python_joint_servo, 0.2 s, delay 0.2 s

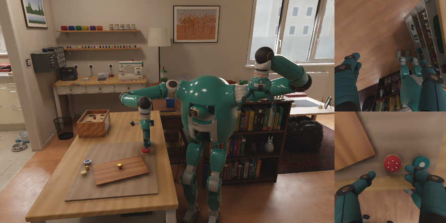R joints 82 67 -46 111 -93 100 32, 475 -222 78, 1 1 -100, -88 -47 -1, 64, tips 0 -42 145, 12 40 147, -12 40 147. L joints 131 90 -71 99 -63 115 -45, 425 325 335, 0 0 -100, 0 -100 0, 126, tips 0 75 145, 12 -74 147, -12 -74 147. Torso joints 415. Base. Camera 1418 350 662, -85 -40 -34, -42 91 -1
right.servo_j([1.423, 1.169, -0.808, 1.936, -1.629, 1.750, 0.558])
right.gripper.move(0.064)
right.move_thumb(0.000, -0.042, 0.145)
right.move_index(0.012, 0.040, 0.147)
right.move_middle(-0.012, 0.040, 0.147)
left.servo_j([2.279, 1.574, -1.242, 1.735, -1.091, 1.999, -0.783])
left.gripper.move(0.126)
left.move_thumb(0.000, 0.075, 0.145)
left.move_index(0.012, -0.074, 0.147)
left.move_middle(-0.012, -0.074, 0.147)
torso.move(0.415)
base.move(0.000, 0.000, 0.000)

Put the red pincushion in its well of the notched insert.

right.servo_j([1.348, 1.174, -0.832, 1.941, -1.689, 1.684, 0.524])
right.gripper.move(0.065)
right.move_middle(-0.012, 0.040, 0.146)
left.servo_j([2.279, 1.574, -1.242, 1.735, -1.091, 1.999, -0.784])
